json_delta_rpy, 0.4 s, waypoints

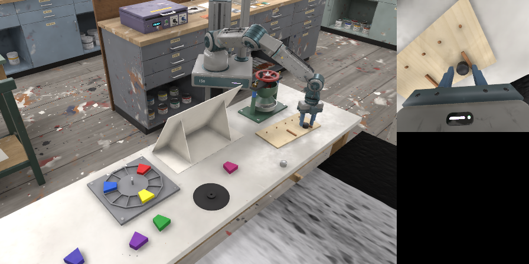R 459 500 33, 1 -1 -100, -28 96 -1, 44. Base. Camera 1891 158 952, -81 -12 -58, -14 99 0

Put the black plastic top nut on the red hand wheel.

{"arm": {"position": {"x": -0.4, "y": 0.3, "z": -0.7}, "rotation": {"roll": 0.1, "pitch": -0.1, "yaw": 0.7}, "grip": 0.03}, "base": {"forward": -0.1, "left": 0.0, "turn_left": 0.0}}
